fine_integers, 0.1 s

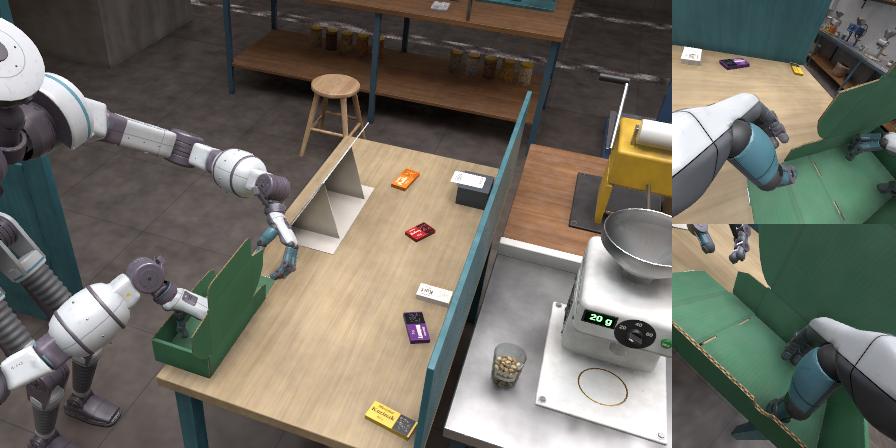R 634 -21 803, 0 2 -100, 96 26 1, 76, tips 22 10 153, 30 106 155, 6 107 154. L 710 230 867, -20 -71 -67, -98 15 13, 42, tips 22 -27 153, 29 -89 154, 6 -90 154. Base. Camera 1396 -1086 2135, -27 75 -60, 93 36 3
63382,-2060,80273,-19031,-24927,-235,7566,2227,1049,15310,2997,10602,15490,611,10708,15427,71025,22972,86698,15981,-17545,5594,4187,2171,-2697,15294,2948,-8896,15419,599,-8953,15417,0,0,0

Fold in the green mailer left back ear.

63091,-3368,79373,-19079,-24946,-292,7575,2091,944,15345,2991,10617,15490,555,10680,15489,71098,22949,86694,15984,-17544,5584,4201,2181,-2687,15292,2948,-8969,15453,598,-8977,15398,-5,-3,0
